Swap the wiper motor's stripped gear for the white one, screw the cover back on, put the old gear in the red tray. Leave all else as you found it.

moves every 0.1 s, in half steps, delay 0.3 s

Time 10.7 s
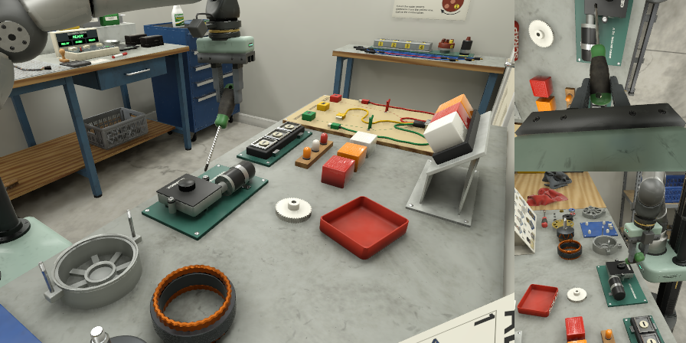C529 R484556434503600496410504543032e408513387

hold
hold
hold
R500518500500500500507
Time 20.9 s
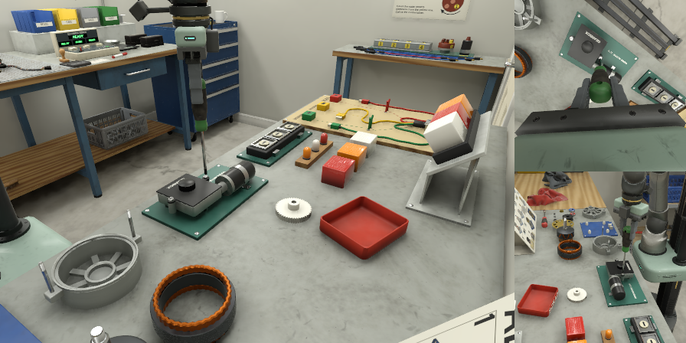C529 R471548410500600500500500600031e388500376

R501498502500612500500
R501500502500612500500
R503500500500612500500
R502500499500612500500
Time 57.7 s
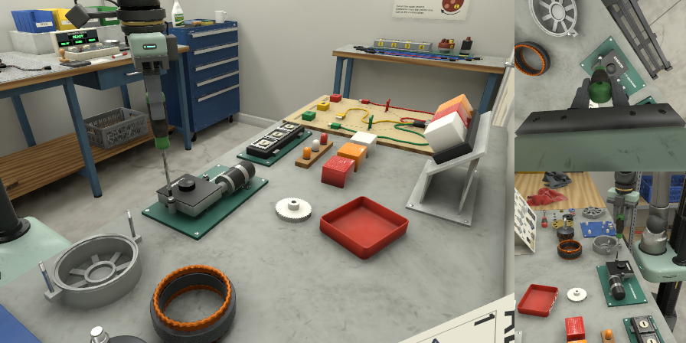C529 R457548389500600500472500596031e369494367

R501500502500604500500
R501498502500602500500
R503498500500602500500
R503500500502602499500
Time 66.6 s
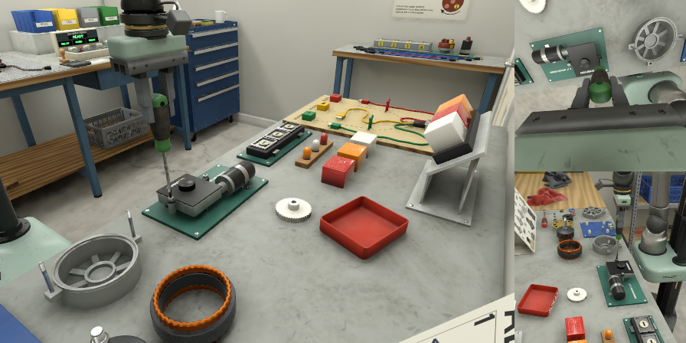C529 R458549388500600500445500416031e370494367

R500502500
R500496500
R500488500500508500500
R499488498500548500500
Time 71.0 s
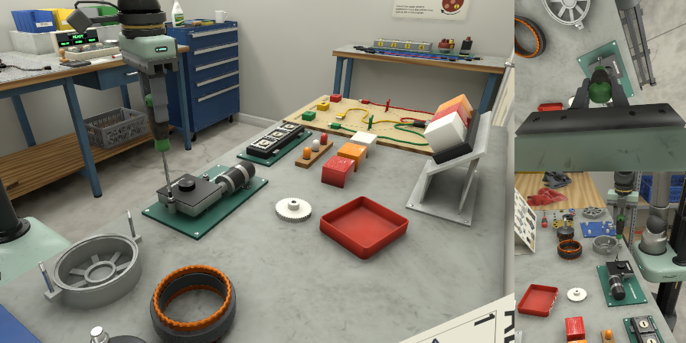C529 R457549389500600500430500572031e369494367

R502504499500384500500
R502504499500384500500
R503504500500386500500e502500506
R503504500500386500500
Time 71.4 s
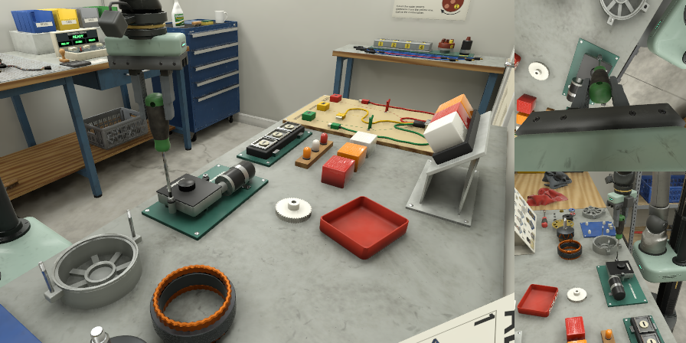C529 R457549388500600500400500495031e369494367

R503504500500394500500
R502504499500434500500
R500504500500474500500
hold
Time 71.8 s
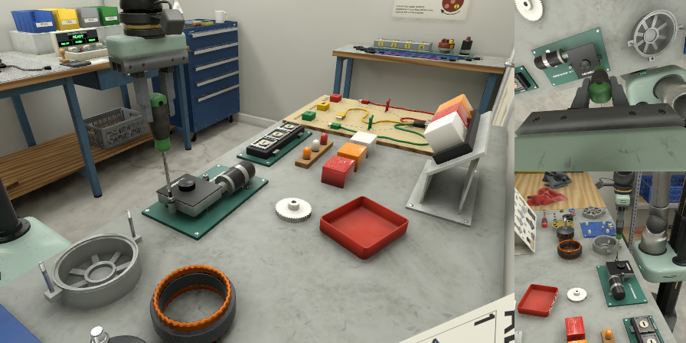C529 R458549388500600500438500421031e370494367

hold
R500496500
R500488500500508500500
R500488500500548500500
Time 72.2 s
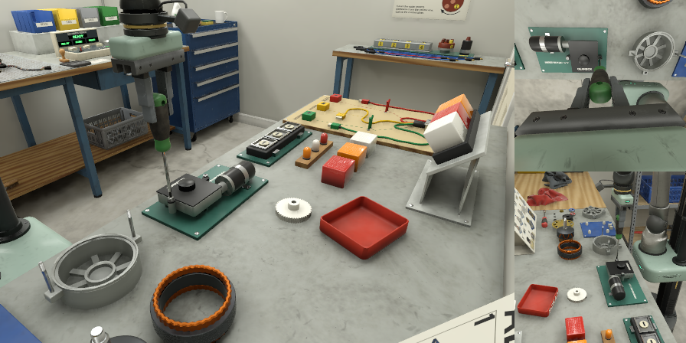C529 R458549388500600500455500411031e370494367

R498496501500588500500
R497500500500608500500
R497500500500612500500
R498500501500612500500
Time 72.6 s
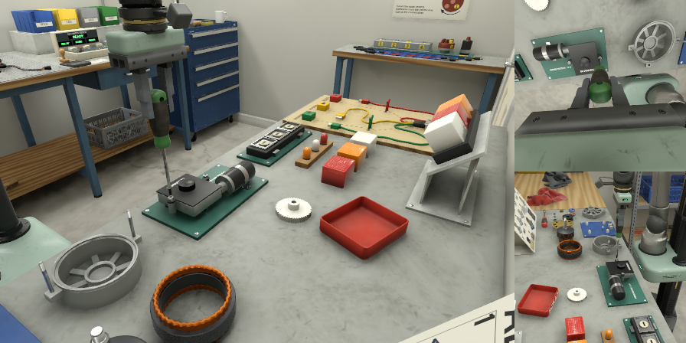C529 R458547388500600500434500425031e370494367

R498500501500612500500
R498498501501612502500
R498500501501612502500
R500500503500612500500
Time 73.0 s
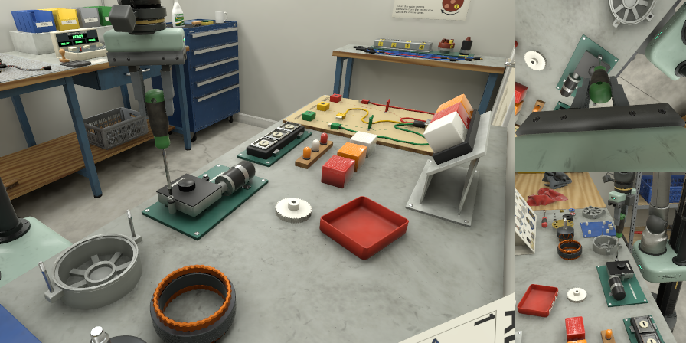C529 R457547388500600500400500500031e369494367

R500500503500612500500
R500500503500612500500
R501500502500612500500
R501500502500612500500
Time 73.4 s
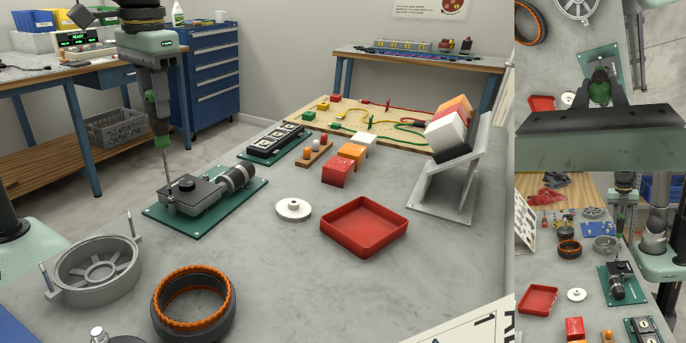C529 R457547389500600500435500576031e369494368

R501500502501612502500
R501498502500612500500
R501498502500612500500
R501500502500612500500
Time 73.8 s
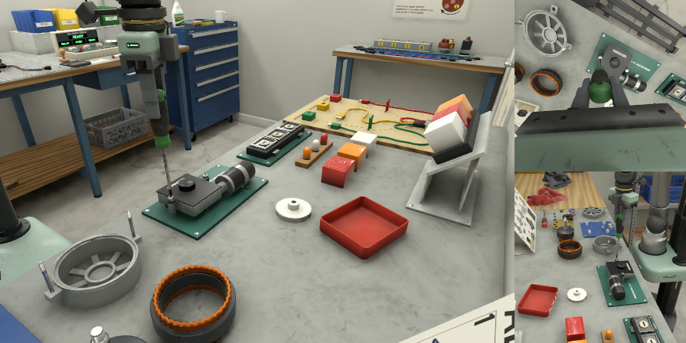C529 R457547389500600500514500599031e369494368

R503500500500612500500
R502500499500612500500
R502500499500612500500
R502500499500612500500
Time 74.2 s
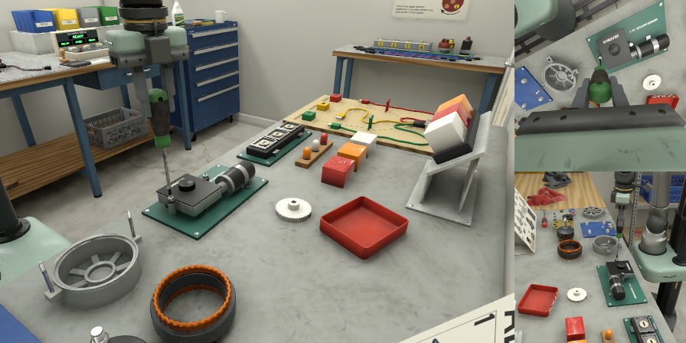C529 R458547389500600500584500554031e370494368

R502502499500604500500
R502508499499564498500
R500514500499522498500
hold
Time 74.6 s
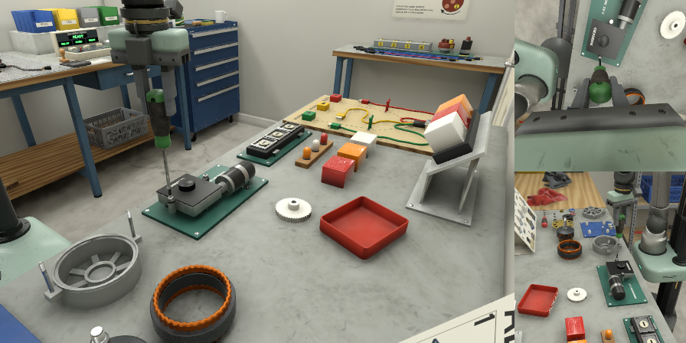C529 R458547389500600500596500472031e370494368

R500504500500500500500
hold
hold
R500504500500450500500
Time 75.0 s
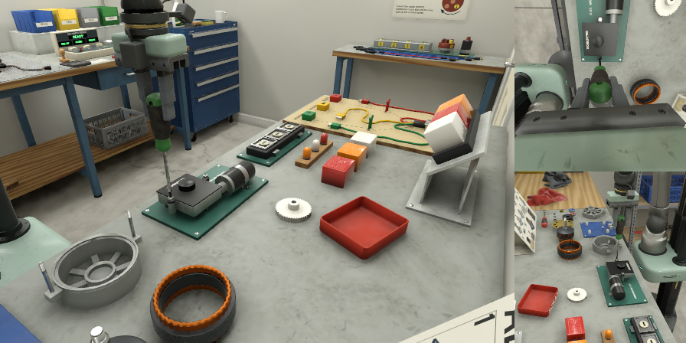C529 R458549389500600500589500455031e370494368

R498504501500402500500
R498504501500388500500
R498504501500386500500
R500504500500384500500
R499504498500384500500
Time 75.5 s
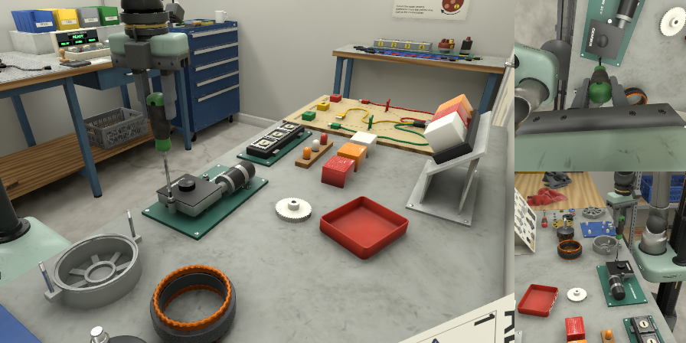C529 R458549389501600500599499489031e370494368

R499504498500384500500
R497504500500384500500
R499504498498384501500
R499504498498384501500
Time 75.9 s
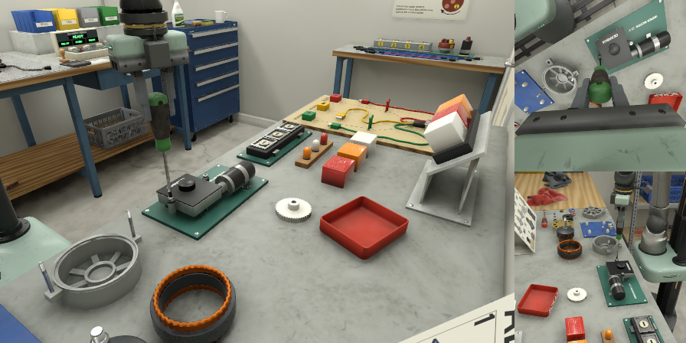C529 R457549389500600500574500568031e369494368

R500504497500384500500
R500504497500384500500
R500504497500384500500
R500504497500384500500
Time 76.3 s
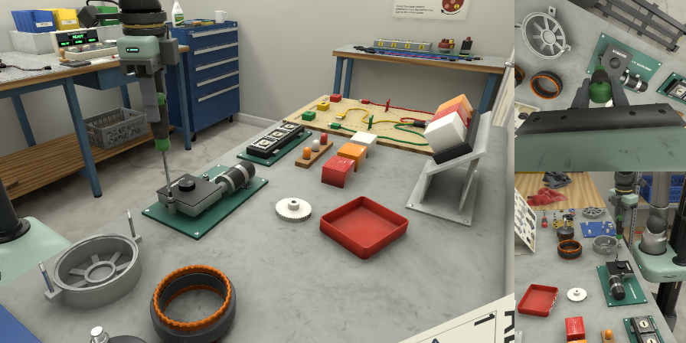C529 R457549389500600500496500600031e369494368

R500504497500384500500
R502504499499384498500
R502504499500384500500
R503504498498384501500
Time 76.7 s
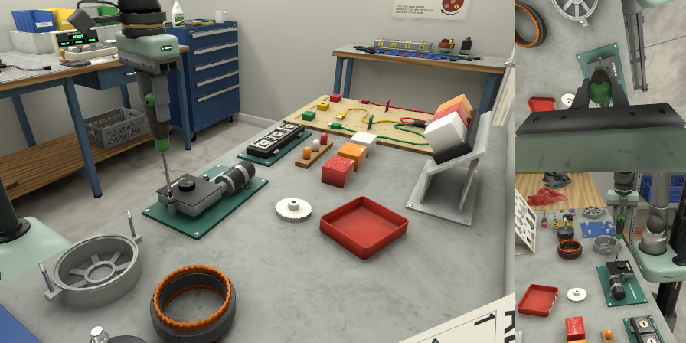C529 R457549388500600501421500561031e369494367

R504504499500384500500
R503504500500386500500
R503504500500384500500
R503504500500384500500e500500507
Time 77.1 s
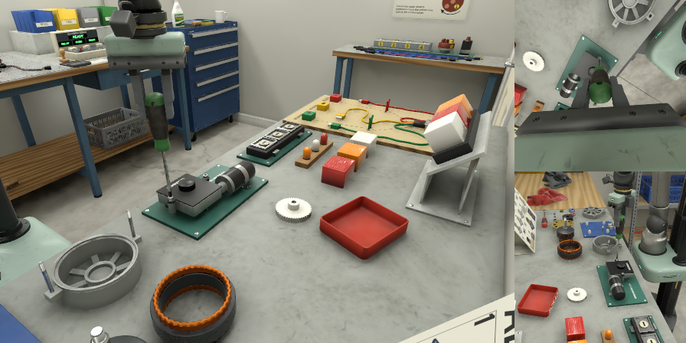C529 R457549388500600500402500479031e370494367

R503504500500384500500
R502504503499392498500
R502504499500434500500
R502504499500476500500
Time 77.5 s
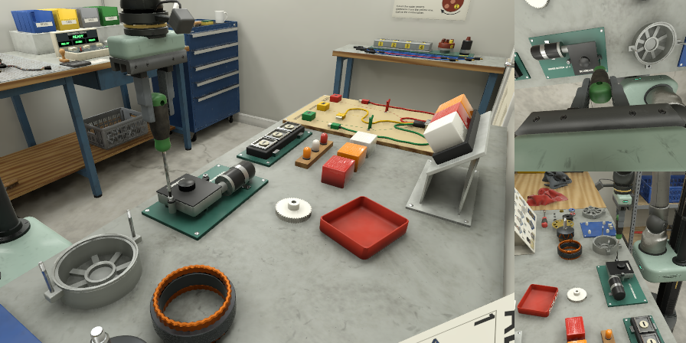C529 R458549388500600500452500412031e370494367

hold
hold
R500490500500498500507
R502478499
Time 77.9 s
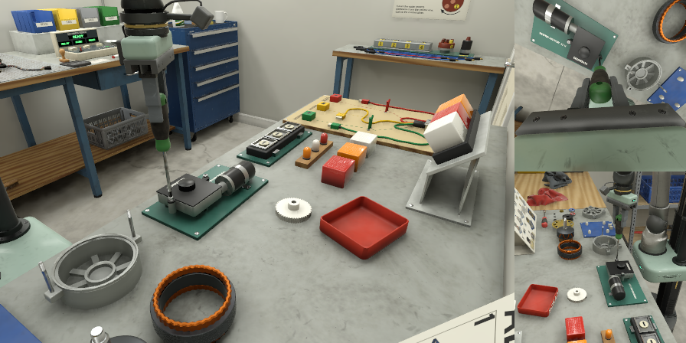C529 R458549388500600500501500400031e370494367

R508474497498504497500
R515480494494512495500
R525490490491522491500
R534502486488528486500
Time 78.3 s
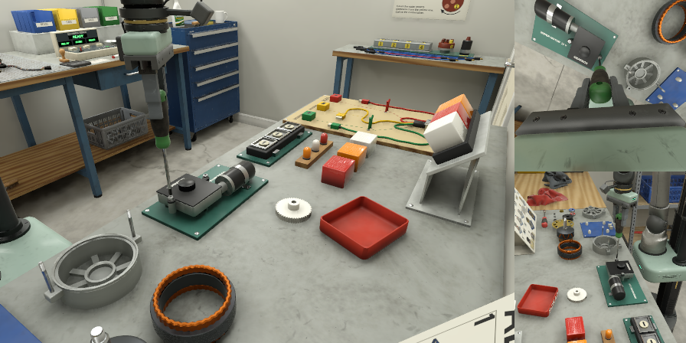C529 R458546388500600500502500400031e370494367

R539508482487530485500
R540510484487530485500
R538510485489530484500
R538512485489530481500
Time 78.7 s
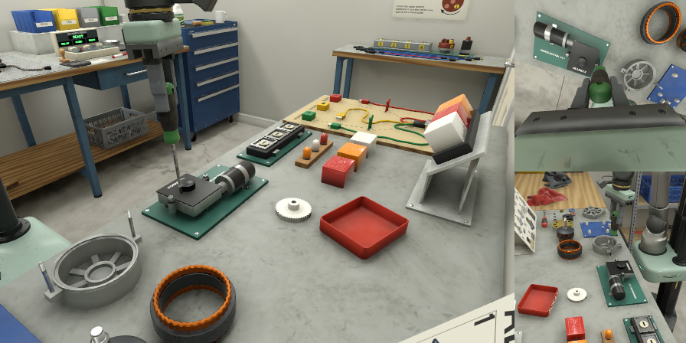C529 R464544386506600493486494401031e373495368

R539512482489530481500
R539512482491530480500
R539514482491530480500
R541516481492528479500
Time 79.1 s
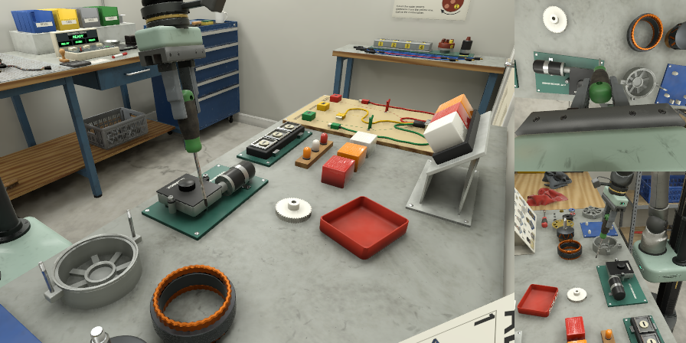C529 R472547383516597481463488408031e376496369

R545520481490526475500
R548520478489524474500
R556526475486522473500
R561532472486520473500
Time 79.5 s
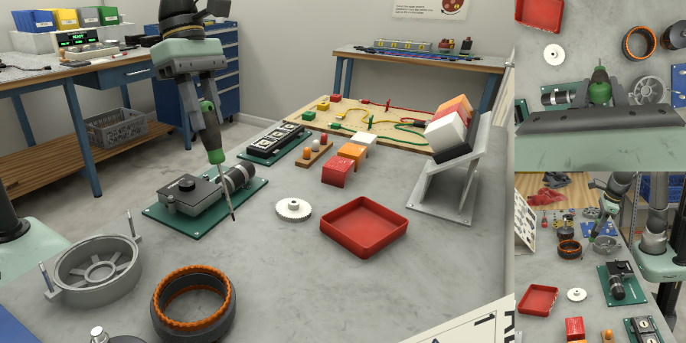C529 R481550379525592470441490420031e380497371

R556548473488514476500
R550564470489510481500
R536578478494506487500
R518584487
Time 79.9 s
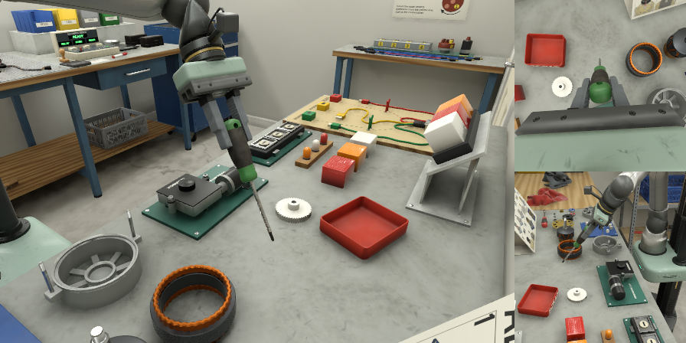C529 R493556373536582456427496432031e386499373

R496580505
R482578523
R475578530
R475578527
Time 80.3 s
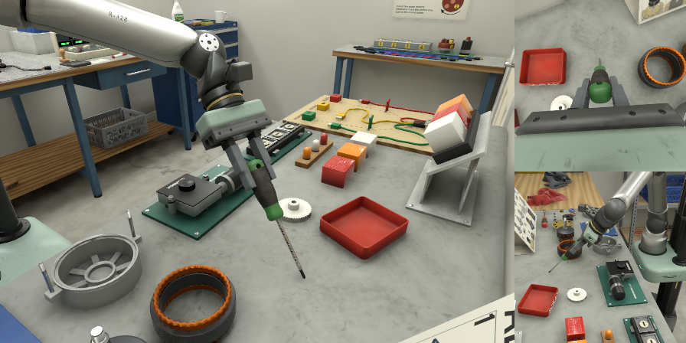C529 R501572368542576450423501436032e393502375

R481570521
R488562514
R493546507
R495530503
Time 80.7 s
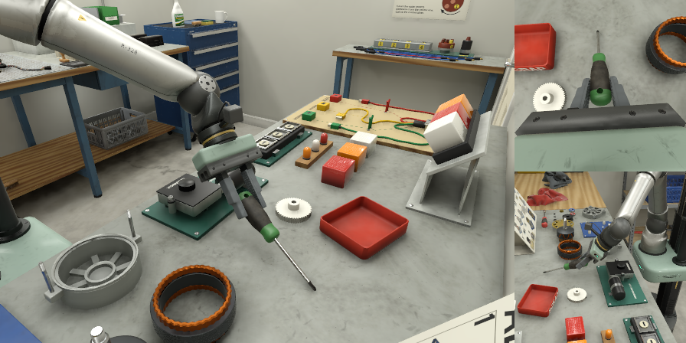C529 R497589374542576450423501436032e395504378

R498516501
hold
hold
R500502500501500502518
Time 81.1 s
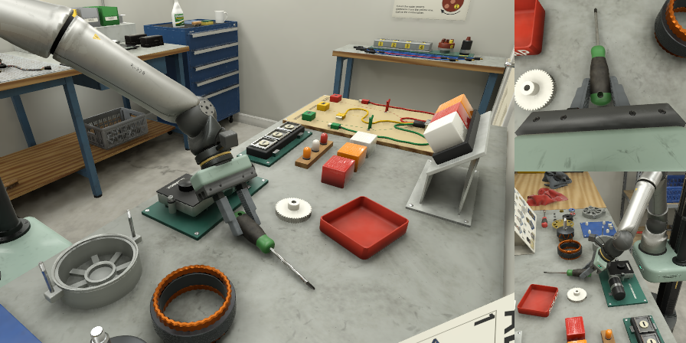C529 R495599376542576450423500436032e398506381

hold
hold
hold
hold
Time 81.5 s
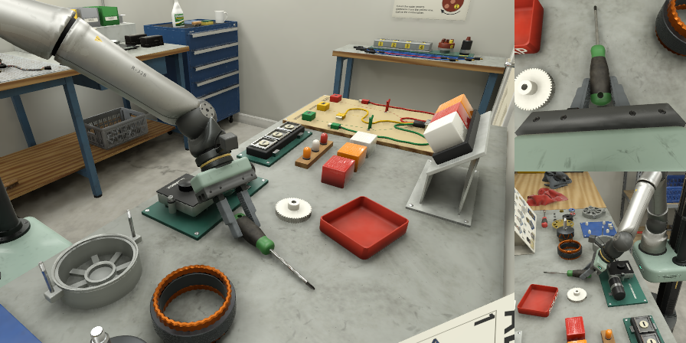C529 R495600376542576450423500436031e399506381

hold
hold
R498480501
R498458501
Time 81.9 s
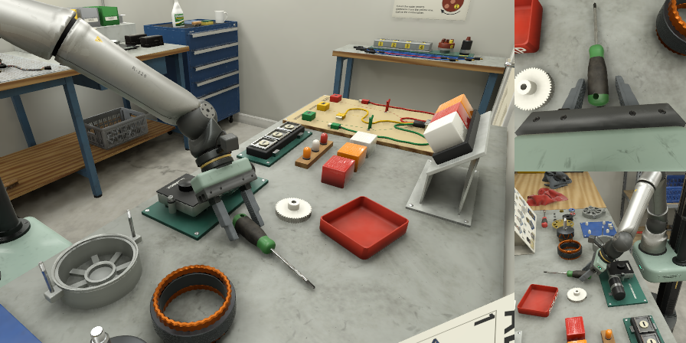C529 R495600376542576450423500436049e399506381

R496432501500498500500
R492418503
R479422508501494502500
R465444512501488502500
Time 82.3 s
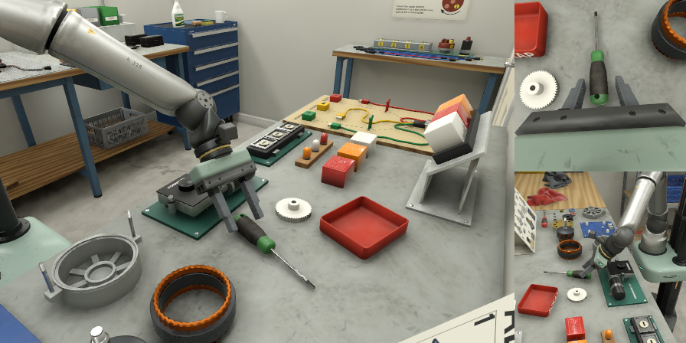C529 R495594376542576451423500436049e397505380

R438470519502482503500
R419490527502476503474
R407498531502472503500
R405502532502470503500
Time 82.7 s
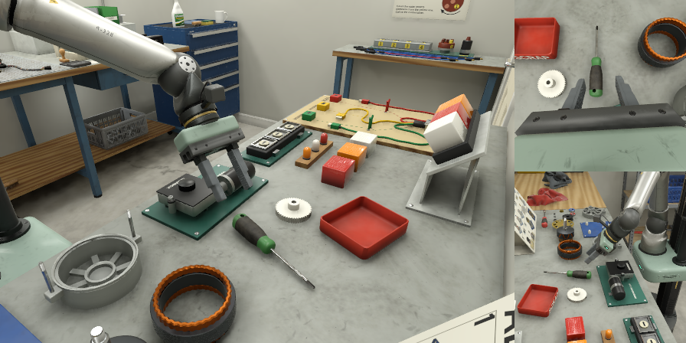C529 R488579378544577454428500431049e386499376

R416504527502474503500
R431508524502480503500
R453528516501486502500
R472544510500492500500
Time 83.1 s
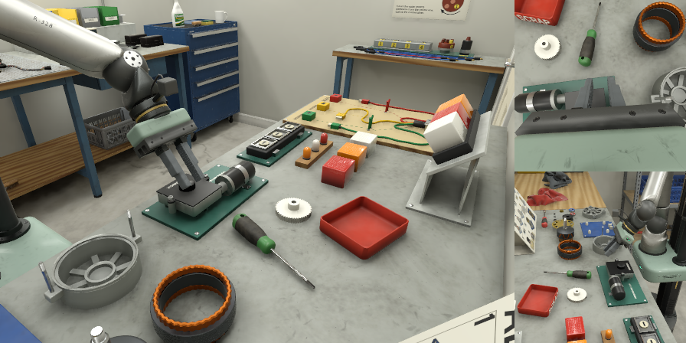C529 R468579385551579466445500417023e367494370

R489544505
R497530502
R500516500
hold
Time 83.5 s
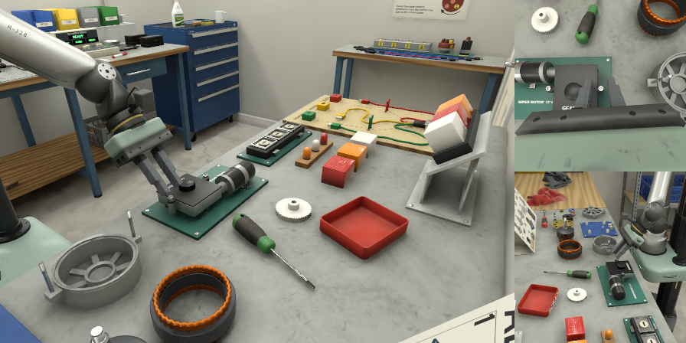C529 R459585388554579471453500412023e358493368

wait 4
R502500499
hold
hold
hold
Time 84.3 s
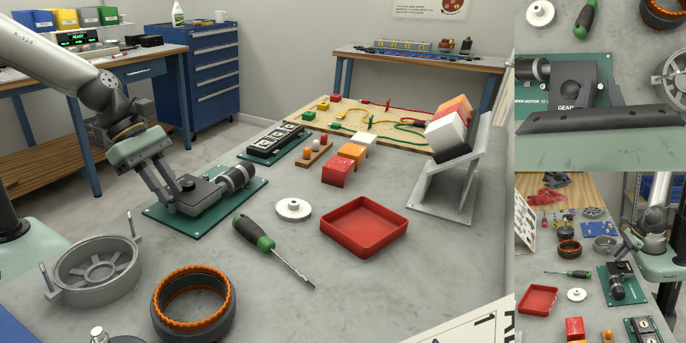C529 R459588388554579471452500412023e360493369

R501500502500498500476
hold
hold
hold
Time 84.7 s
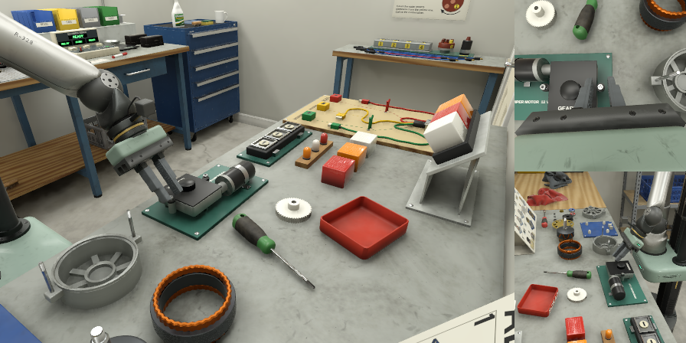C529 R459588388554579471453500412018e361493369

R500498500500492500500
R501498502500476500500
R501498502500466500500
R500498503500462500500
R500496503500470500500
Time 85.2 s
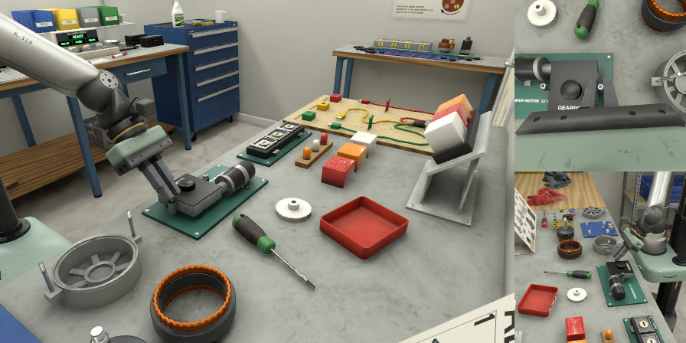C529 R459588388555579473455500411009e360493368

R500496500500486500500
R500498500
R500498500
R500496500
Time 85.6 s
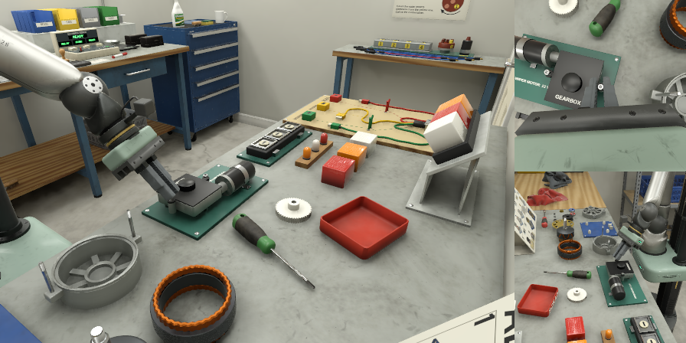C529 R459588389560579487479500402009e354493366

R500492500
R500488500
R500482500
R500484500
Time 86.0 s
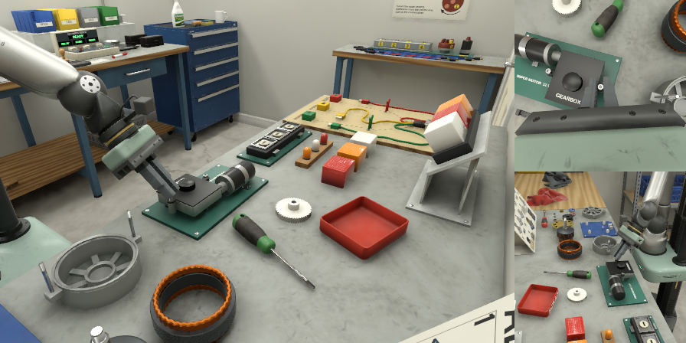C529 R459587388560579488480500402009e353493366

hold
hold
R500500500
hold
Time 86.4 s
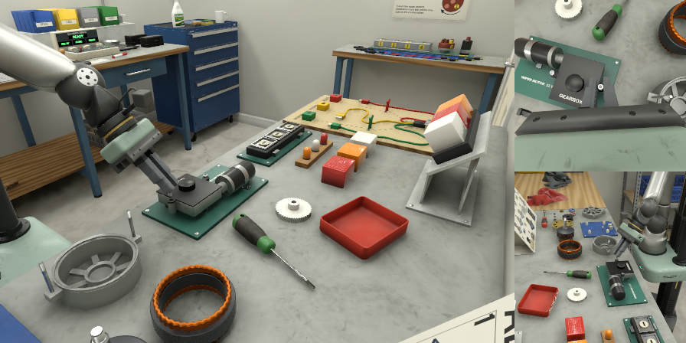C529 R459584389560579488480500402009e352493365

R502492506
R509480516
R521478537
R534486562
R543494582
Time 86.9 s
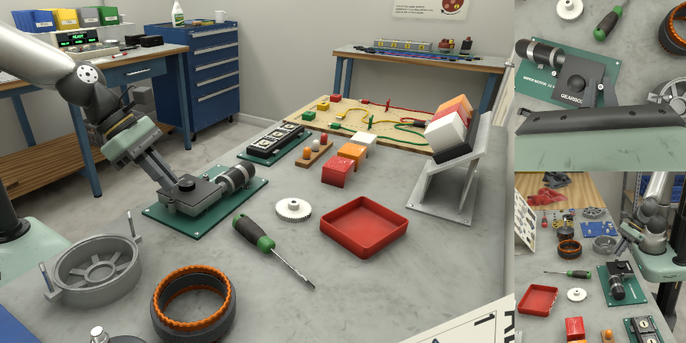C529 R460582389560579488480500402009e352493365

R547498592
R549500595
R551500596e571518548
R548508589e563520551
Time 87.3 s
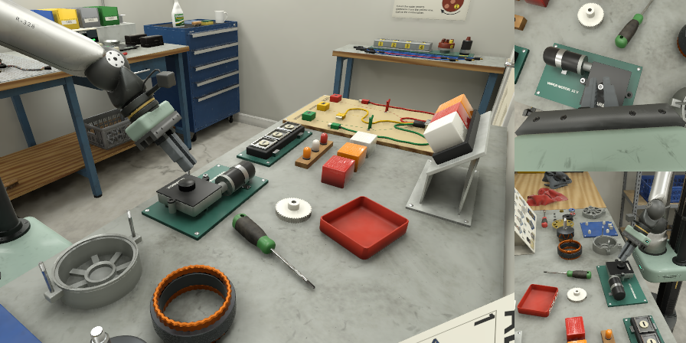C529 R468579404560579488480499402009e361493369

R538522576
R530542553
R517564532
R508566514
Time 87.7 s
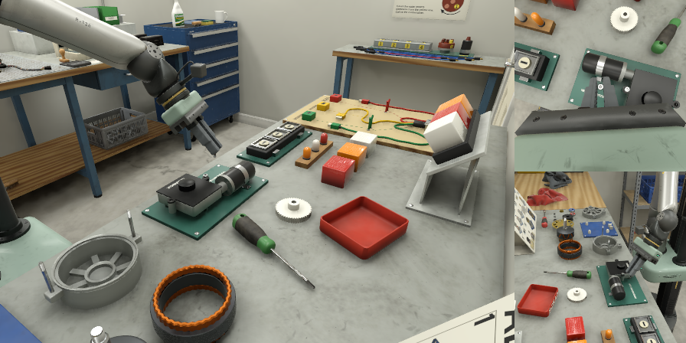C529 R478581424559579488480499402009e377497379

R501550504
R498530501
hold
hold
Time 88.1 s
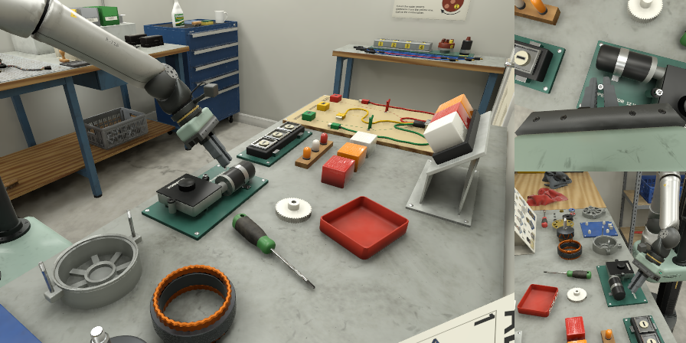C529 R482594430560579488480500402009e386501387

hold
R502500499500500500514
hold
R500500500
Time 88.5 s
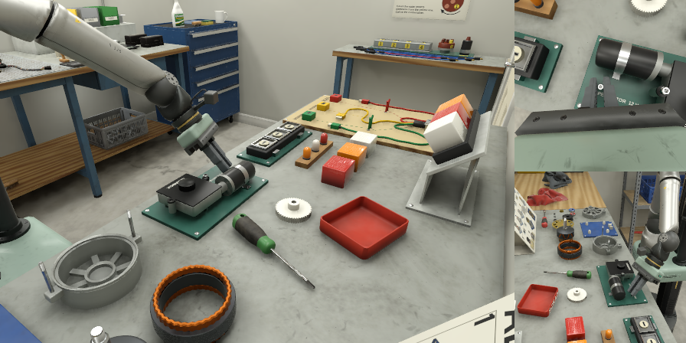C529 R481596431560579488480500402009e387502388

hold
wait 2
R500482500
R499462496
R495446486501504502500
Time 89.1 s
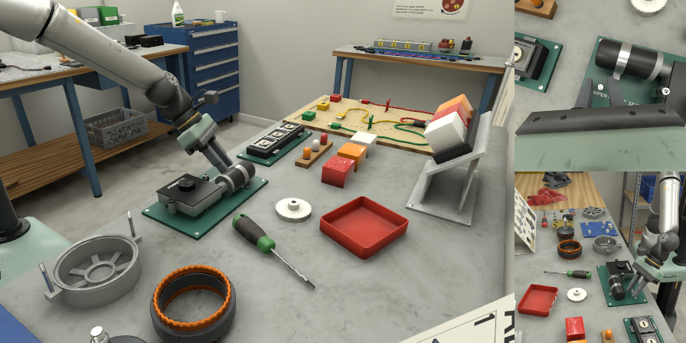C529 R481596430560579488480500402023e387502388

R491444477501510502500
R482460457500520500500
R474482438500526500500
R471494430500528500500
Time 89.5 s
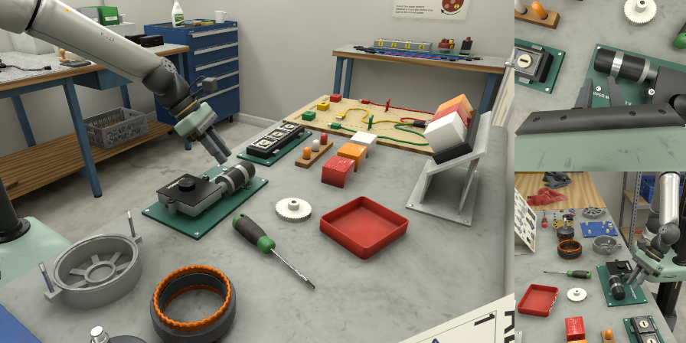C529 R481587428559580487478500402023e384500385

R474500435500526500500
R481510452498520501500
R488518469498512501500
R495524486500506500500
